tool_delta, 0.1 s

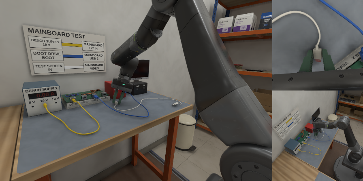R -100 244 662, -30 95 -6, -93 -31 -21, 22. Base. Camera 263, 1 26 97, 100 -3 0

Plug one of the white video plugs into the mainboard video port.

R501502502517493498499 B500500500
